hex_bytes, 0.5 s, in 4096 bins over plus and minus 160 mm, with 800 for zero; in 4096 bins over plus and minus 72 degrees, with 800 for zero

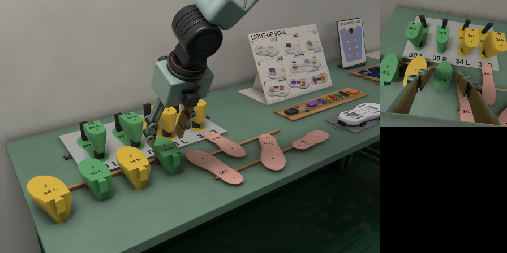R -68 455 858, -24 90 37, 83 0 55, 82. Camera 570, 0 45 89, 100 0 0

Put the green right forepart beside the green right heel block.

71D8059D680080080088E
